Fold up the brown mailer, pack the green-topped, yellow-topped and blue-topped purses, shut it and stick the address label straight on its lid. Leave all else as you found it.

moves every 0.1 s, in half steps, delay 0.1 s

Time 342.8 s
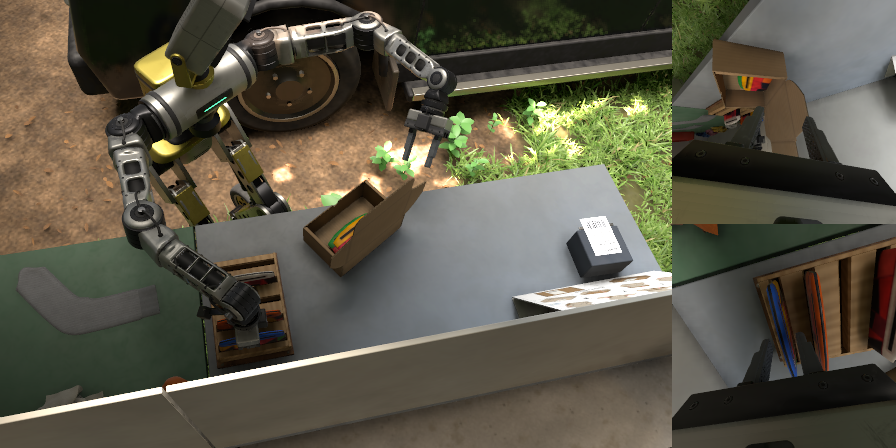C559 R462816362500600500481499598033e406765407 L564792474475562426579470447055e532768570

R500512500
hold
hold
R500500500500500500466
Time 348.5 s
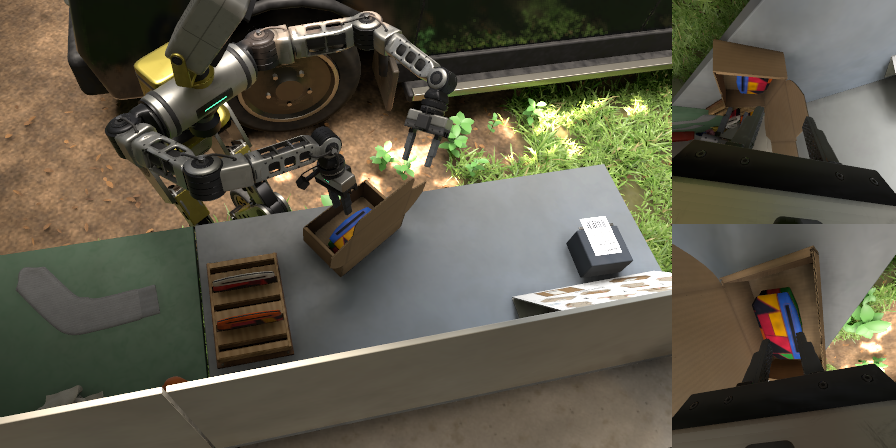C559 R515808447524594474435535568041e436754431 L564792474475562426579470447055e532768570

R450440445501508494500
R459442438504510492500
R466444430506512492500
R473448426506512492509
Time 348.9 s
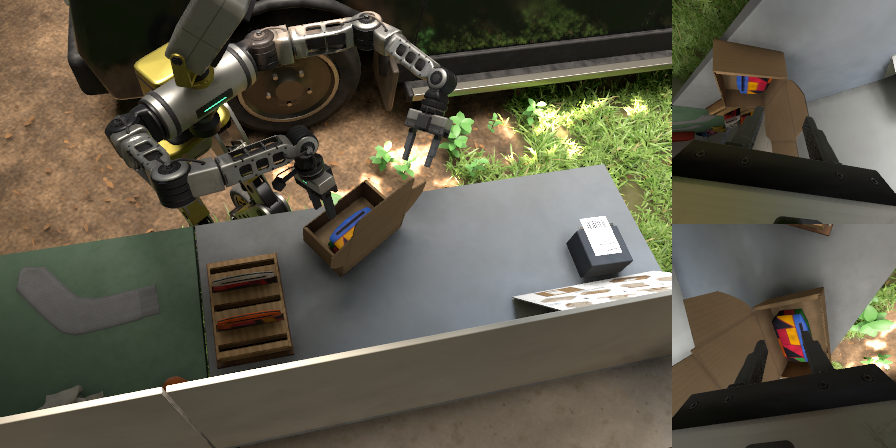C559 R503794434528592474442538572048e419747420 L564792474475562426579470447055e532768570

R491456422506512492500e465492482
R509468420505510493500
R528478417504508492500
R539486421504506492500
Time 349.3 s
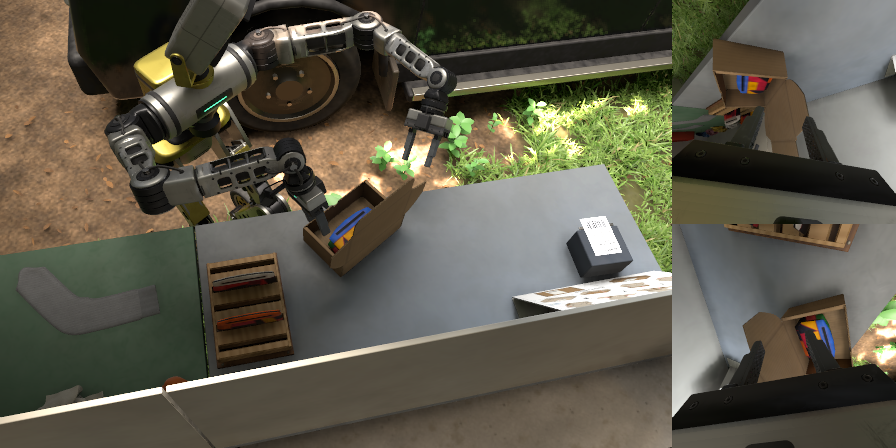C559 R502785419531592476449538577057e415746418 L564792474475562426579470447055e532768570

R528494449
hold
R501500502499500498500
hold
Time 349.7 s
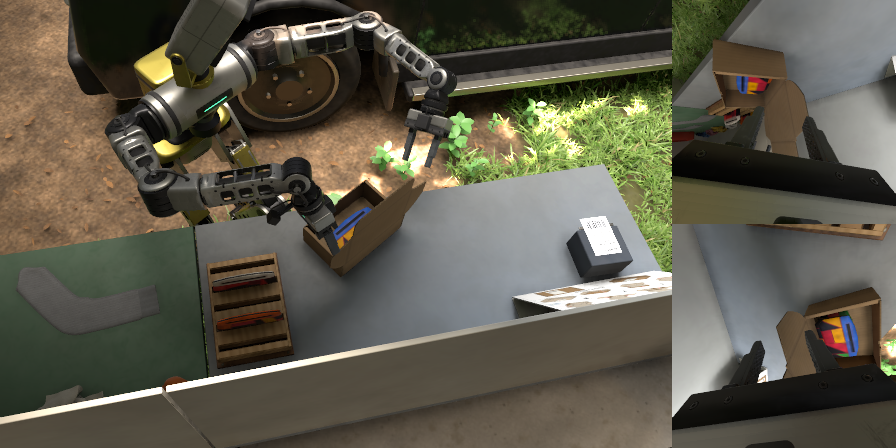C559 R507784408534591477452538579057e418748418 L564792474475562426579470447055e532768570

R502504499
R509522495
R515542490
R520550486
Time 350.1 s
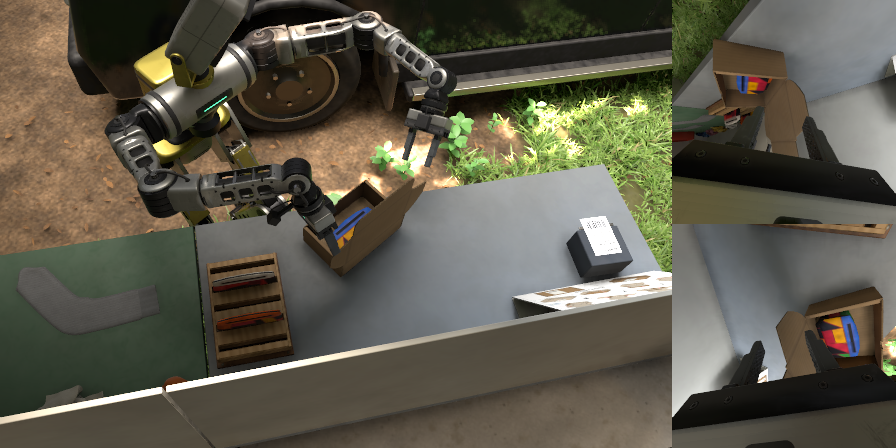C559 R508787408534591477453538579057e419751418 L564792474475562426579470447055e532768570

R518550488501500502500e514520501 L502502496503500500500
R507536499508498504500 L506504482509508505500
R495522509518494509486 L509508467515514509500
R489512515525492511500 L504506473511510507500
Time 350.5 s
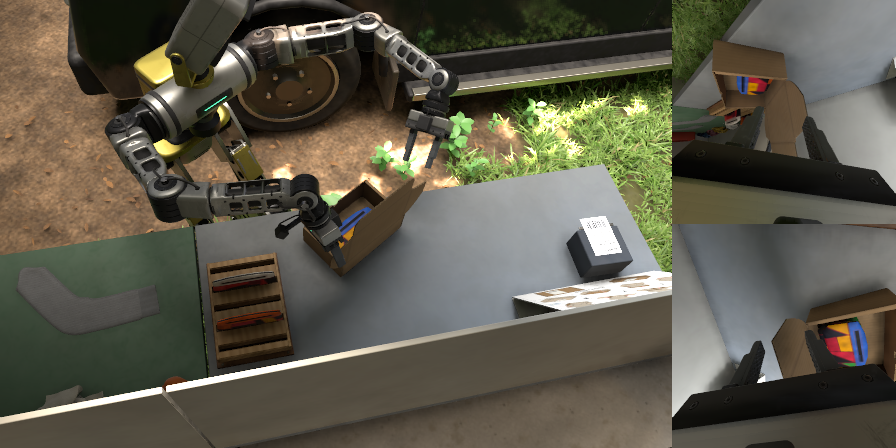C559 R511796407532593481451534580057e422755418 L565793472470565430578474443055e533767560

R485508520525494511469 L501502492504504502500
R484502521517504504500
R486504517509510498474 L499502498
R491504508503508497500 L494514484501500502500
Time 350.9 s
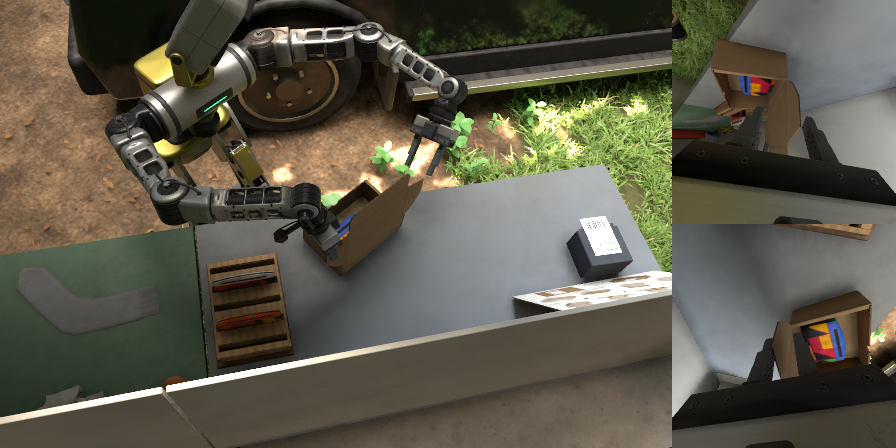C559 R508797410527596495449519584012e421756416 L565793470467567433577478440055e533767557

R497502503 L489528470e499502483
L485534463503500503500
L483530467
L489520480501496502500
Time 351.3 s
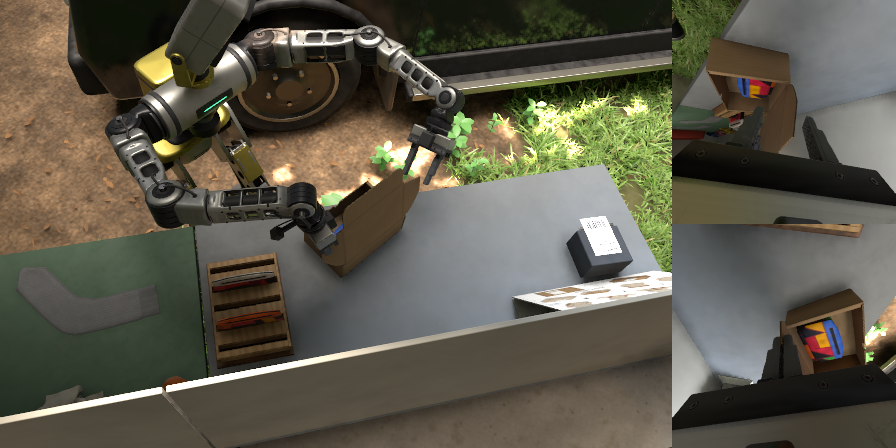C559 R507798411528596496451518585002e420757416 L563798464466567434577480439055e533767554

L496508495501492502472
L498502501500490503500
L497500503498490501500
hold
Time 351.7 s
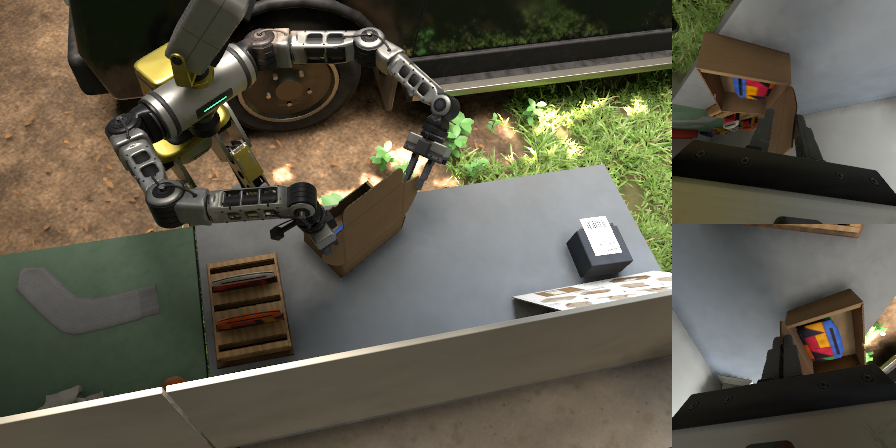C559 R507798411528596496451518585002e420757416 L561801462468567432580481444027e533768556

hold
hold
L500500500501500502473
hold
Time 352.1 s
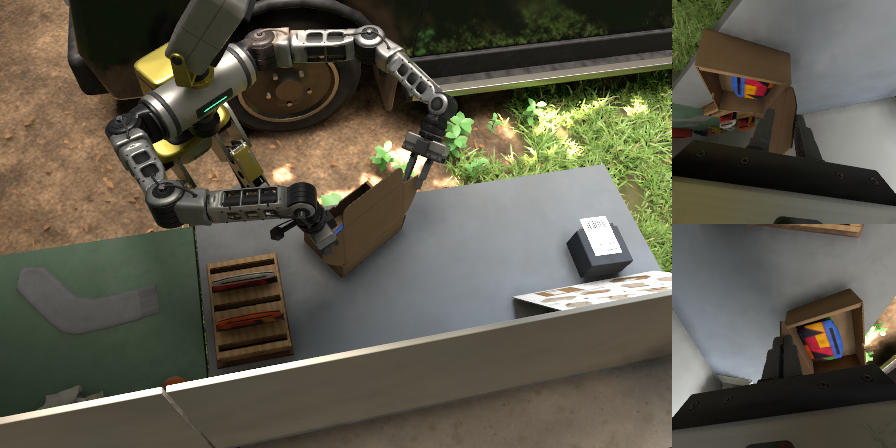C559 R507798411528596496451518585002e420757416 L561801462469567432581481445027e533768556

hold
hold
hold
hold
R498502507500516497500 L497502503497484500500
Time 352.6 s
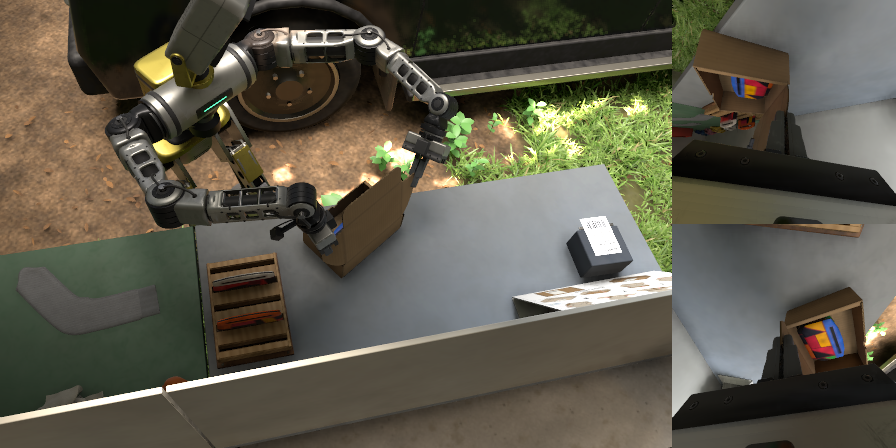C559 R507798411528596496451518585002e420757416 L561801462469567432581482445002e533768556

R493502514501532494500 L489504506494468502500
R493502516502538493500e486486496 L486504509493462504500
R494502515503538495500 L485504507493462504500
R497502515503536495500 L484504506494462505500
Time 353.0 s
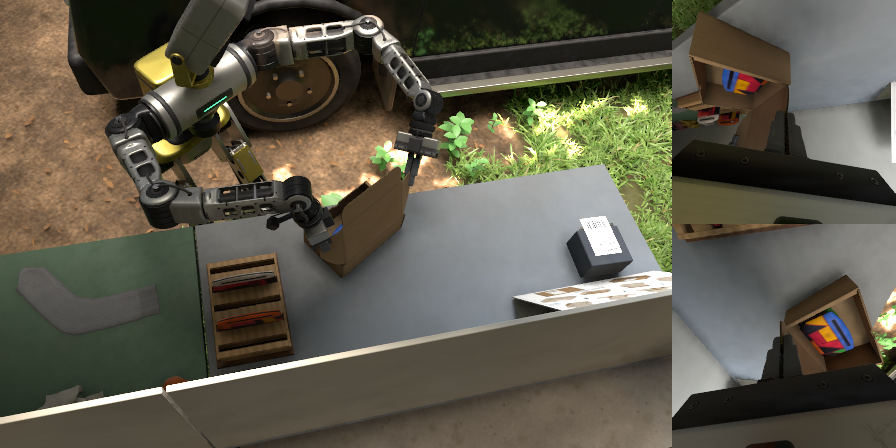C559 R506798414531595491472518594002e417755415 L559801463484563424592481465002e533768566

R497502515503536495500 L484504506494464505500e489480540
R497504515506538495500 L485504504495464504500e488474533
R500504516506538495500 L484504503495464504500
R500502516505536496500 L486504501494466505500
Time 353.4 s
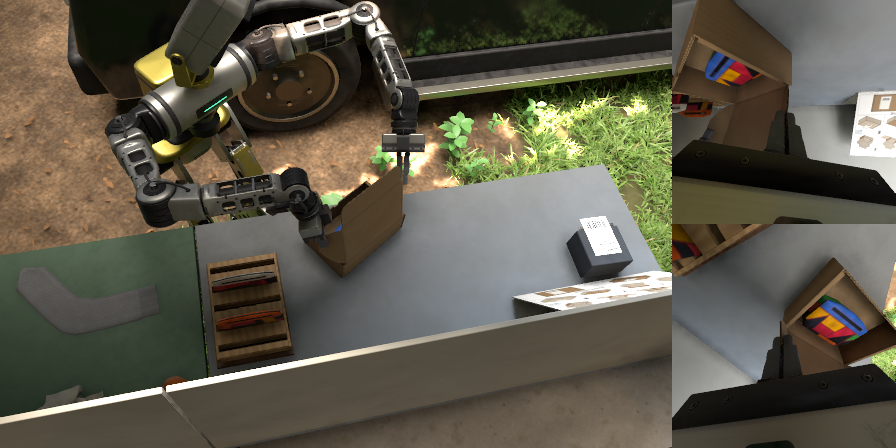C559 R505799417532593485503515599002e416753415 L555802464507559419599484497002e530764577

R500502516503534495500 L484504500495466507500
R501502514505534493500 L483504498495466507500e497490503
R503502513506534495500 L483504498495466507500e503514500
R504502515505534493500 L485506497494466505500e506522495
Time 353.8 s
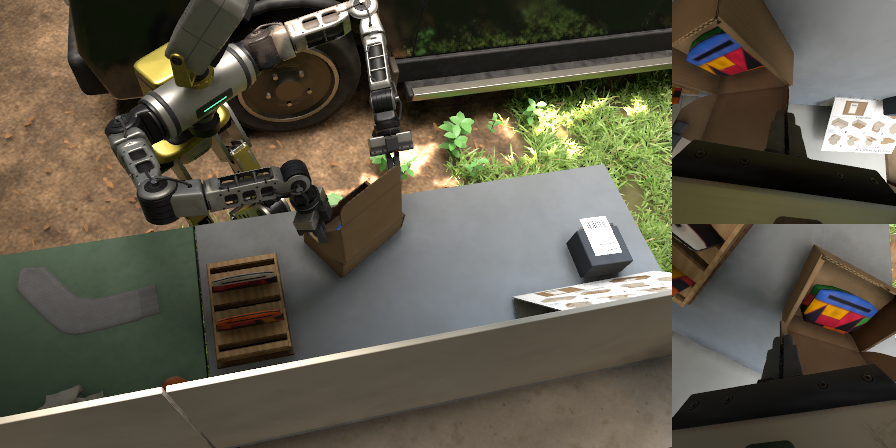C559 R505799420532593480529511595002e417752416 L552803464526556421597488523002e529762579

R504502515505536493500 L486506496494464505500
R507502515506536495500 L486504493495464507500
R509502514506536495500e518488516 L486504493494464508500
R507502515504536492500 L486504493491464505500
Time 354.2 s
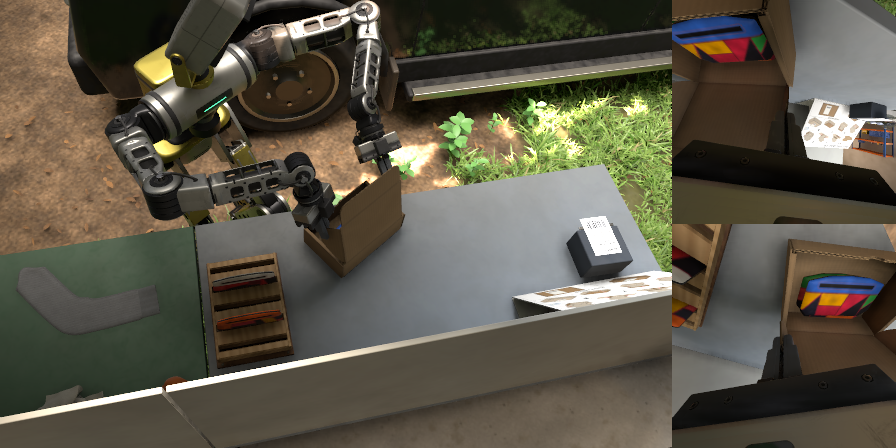C559 R507800423530592474554506584002e420750419 L549803463545553428587494549002e531764574

R507504515504536492500 L486506493490464503500
R506506516500532487500 L485508494487466500500
R500512518495528481500 L485514497483470496500
R495518519487518477500 L485520504477480488500
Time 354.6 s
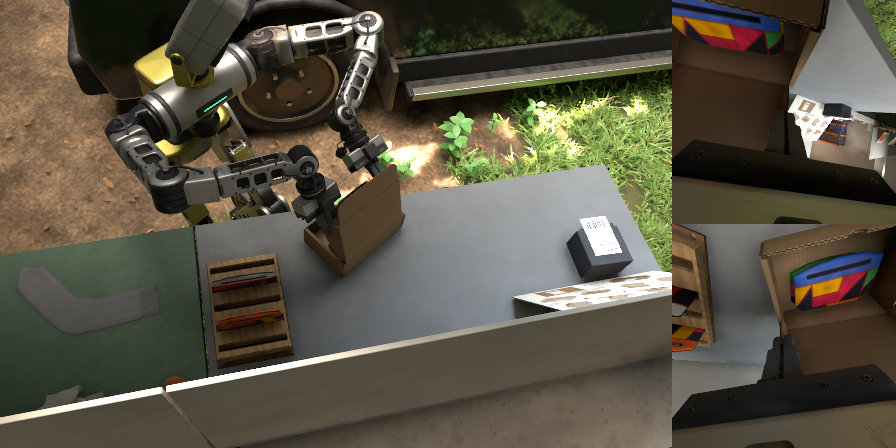C559 R507801427533588465573500568002e422749420 L545804462562545436572500570002e533767565

R490522519480510475500 L486524509475488482500e504538483
R487526516476502473500 L488526510474496478500e503544495
R487528513474498475500e498494501 L489528512474502475500e503546500
R492520509482498484500 L492522509483502483500
